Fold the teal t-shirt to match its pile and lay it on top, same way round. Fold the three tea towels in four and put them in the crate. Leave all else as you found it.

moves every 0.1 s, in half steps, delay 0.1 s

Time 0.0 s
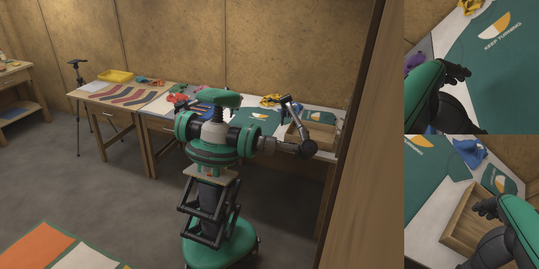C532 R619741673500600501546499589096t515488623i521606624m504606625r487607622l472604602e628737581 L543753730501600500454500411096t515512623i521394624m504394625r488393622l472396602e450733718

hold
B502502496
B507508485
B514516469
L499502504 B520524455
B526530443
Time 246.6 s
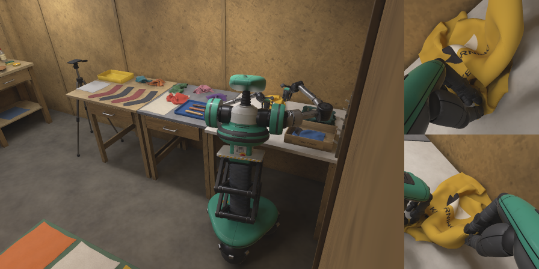C532 R643756778482597513499486599000t512546624i522549625m502547625r487547622l473549610e678727668 L615785790508600501442506419004t516466625i521451625m504443626r487450622l472449610e513752753

L500506500t503464484i498517492m501510496
Lt504466484
Lt506474487
Li499518492
hold
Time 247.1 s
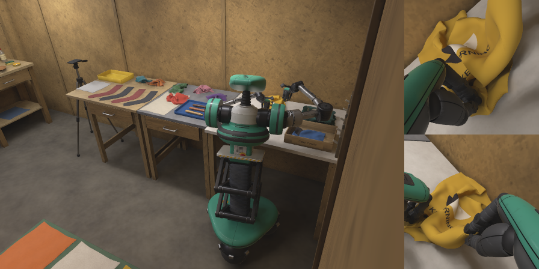C532 R643756778482597513499486599000t512546624i522549625m502547625r487547622l473549610e678727668 L615785789508600501442505419000t512455622i520451625m505448624r487453622l473451609e513752753

hold
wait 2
L500492500500502503500t506479490i499514494m500503498r500498500l499498500
L500482500500506503500t504496497i500499499m499493500r500493500l497489501
L500474500499508501500t503517502i501482501m499486502r499482501l498481501
L500474500499508501500t503524503i501477501m500483502r500480501l500477500
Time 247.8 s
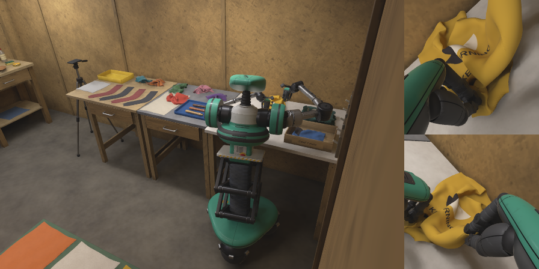C532 R644757778482597513499486599000t512546624i522549625m502547625r487547622l473549610e678727668 L615783790507600500440504420000t512457622i520451625m504445624r487449622l471445610e513751753

L500474500499506501500t502522502m500487501r501485500l502485499
L501474499499506501500i500487499m500491500r501492499l502492499
R500500500 L500484500t500504499r500494499l501496499
hold
hold
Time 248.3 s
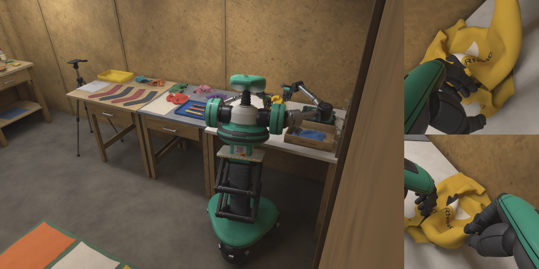C532 R644756778482597513499486599000t512546624i522549625m502547625r487547622l473549610e678727668 L615778789506600499436503423037t515479624i521427625m504427625r487429621l472425609e514748754

hold
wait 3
L499508499501500499500t500502500i500498500m500498500r500497500l500498500
L500516497503498497500
L500522497506496497500
L500522497506496497500
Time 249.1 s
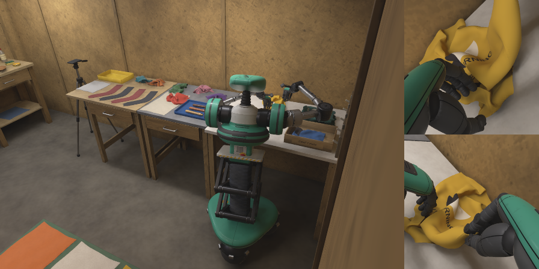C532 R643757778482597513499486599000t512546624i522549625m502547625r487547622l473549610e678727668 L615780789507600500437505422040t515480624i521425625m504425625r487424621l472423609e513750753

L500522497504496496500
L500520497504498496500
L500514497
hold
L500500500
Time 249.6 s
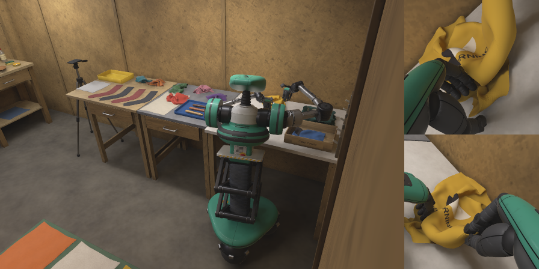C532 R643757778482597513499486599000t512546624i522549625m502547625r487547622l473549610e678727668 L615785789509599504439509421041t515481624i521425625m504425625r487424621l472423609e512753753

hold
Lt500497500i500503500m500503500r500503500l500503500
L500500500499498501500t500495500i500505500m500505500r500505500l500506500
Li500505500m500505500
L500500500496500501500t500496500i500505500m500505500r500505500l500505500
L500500500t500497500i500505500m500505500r500505500l500505500
Lt500497500i500505500m500505500r500505500l500505500
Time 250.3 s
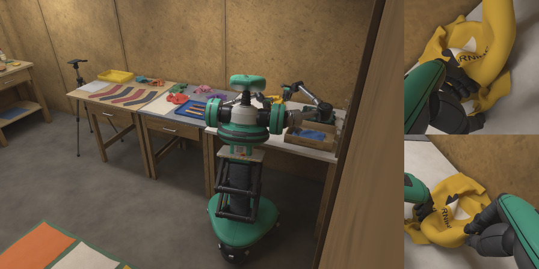C532 R644757778482597513499486599000t512546624i522549625m502547625r487547622l473549610e678727668 L615785789509600503439507421030t515476624i521431625m504430625r487430621l472429609e513753753

L501500499499500501500t500497500i500505500m500505500r500505500l500505500
Lt500497500i500505500m500505500r500505500l500505500
Lt500496500i500505500m500505500r500505500l500505500
Lt500496500i500505500m500505500r500505500l501505500
Lt500496500i500506500m500505500r500505500l501505500
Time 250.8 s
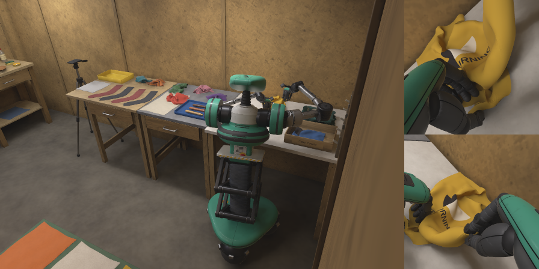C532 R644757778482597513499486599000t512546624i522549625m502547625r487547622l473549610e678727668 L615785789508600502439506421019t515472624i521438626m504438625r487438621l472437609e513752753

L501500499t500496500i500506500m500505500r500505500l500505500
Lt500495500i500506500m500505500r500505500l500505500
Lt500495500i500507500m500505500r500505500l500505500
Lt500495500i500507499m500505500r500505500l500505500
Lt500495500i500508498m500506500r500505500l500505500
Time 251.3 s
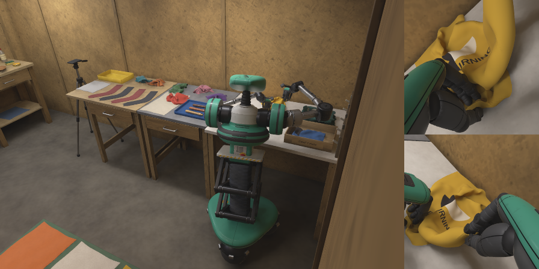C532 R644757778482597513499486599000t512546624i522549625m502547625r487547622l473549610e678727668 L615785789508600502439506421006t515466625i521445627m504445626r487445622l472445609e513752753

Lt500494500i500507498m500506500r500505500l500505500
Lt500493499m500506499r500505500
L500502500t501490497m501503498r500504500
Lt502477492i498512495m501507496
Lt504467486i497518492m501510495l500501500
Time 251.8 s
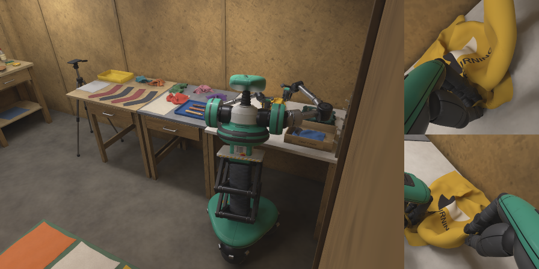C532 R643756778482597513499486599000t512546624i522549625m502547625r487547622l473549610e678727668 L615784789508600502439506421002t515465625i522448626m504449626r487452622l472450609e513752753

Lt504465484i497520491m501511495
hold
hold
hold
hold
hold
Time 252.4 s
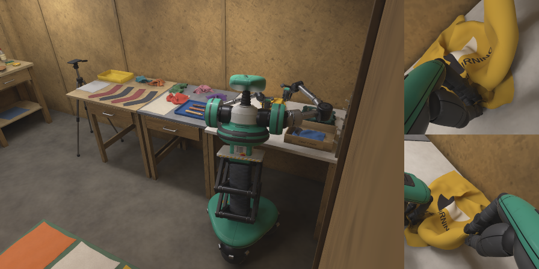C532 R643756778482597513499486599000t512546624i522549625m502547625r487547622l473549610e678727668 L615785789508600502439506421000t515464625i522449626m505449626r487453622l472451609e513752753

R500498500 L497490500
R499496499 L492476500
R497494494 L487458501e489478509
R496492493 L483448503
R496490490 L479444501
R494490492499502499500 L476446501
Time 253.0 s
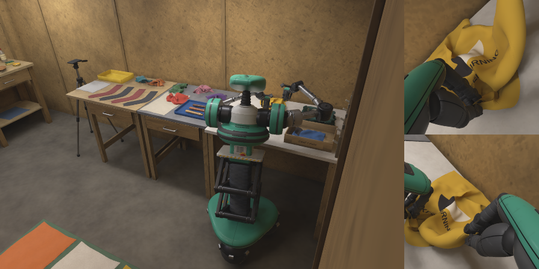C532 R643755777482597513499486599000t512546624i522549625m502547625r487547622l473549610e679727667 L613776789508600502439506421000t515464625i522449626m505449626r487453622l472451609e511748754

R493490490500504497500 L475446500501500499500
R490490487500506497500 L472446503
R491490483500508497500 L469450500501502499500
R490488482500510497500 L466450500501502499500
R489488480499512496500 L465450502503502497500
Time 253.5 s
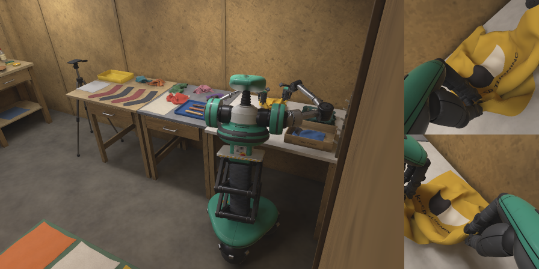C532 R641753774485598514503486599000t512546624i522549625m502547625r487547622l473549610e679726665 L606763790509600503439508421000t515464625i522449626m505449626r487453622l472451609e505744756

R487486479499514496500 L462450502503502497500
R486486477499516496500 L459454502501504496500
R486486477499516496500 L459456502503504494500e459486502
R489488480499516496500 L465464502
R490492484499512496500 L472474500503502497500
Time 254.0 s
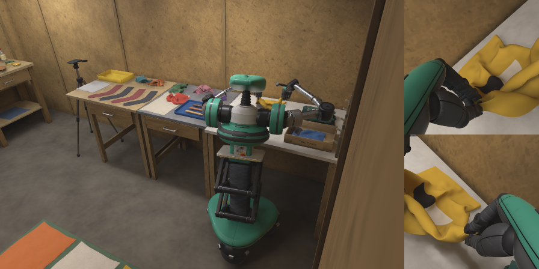C532 R638750769490598515516486598000t512546624i523549625m502547625r487547622l473549610e679724663 L596751790513599506437513423000t515464625i522449626m505449626r487453622l472451609e496741756

R494496492 L484486499
hold
R500498500500500500500
hold
L500500500
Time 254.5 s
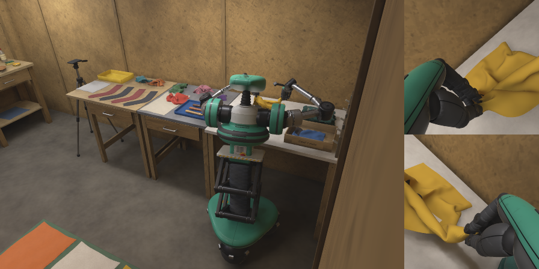C532 R638749767493599515520486597000t512546624i523549625m502547625r487547622l473549610e679724664 L593749790514599506437514424000t515464625i522449626m505449626r487453622l472451609e494741756

hold
R500498500 L500498500
R500488500501502499500 L499486504
R499474501501504499500 L496472507501500499500
R497456503504506499500 L493454513504502496500
R496442504507508499500 L490444518504502496500
R497436506508510497500 L489436520506504494500
